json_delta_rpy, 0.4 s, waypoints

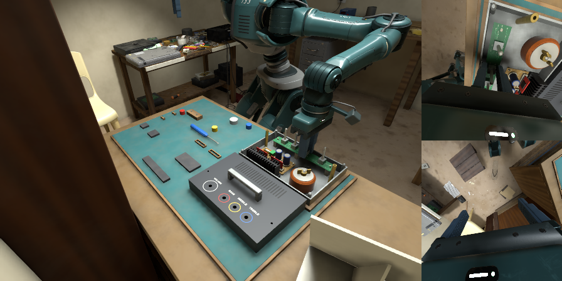R 357 -215 307, 0 0 -100, 0 100 0, 110. L 147 604 50, 1 -1 -100, 91 41 0, 22. Base. Camera 501 1058 477, -16 -80 -58, -97 24 -6

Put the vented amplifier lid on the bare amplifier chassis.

{"left": {"position": {"x": 4.1, "y": 1.4, "z": 63.5}, "grip": 0.31}, "base": {"forward": 0.1, "left": 0.0, "turn_left": 0.0}}
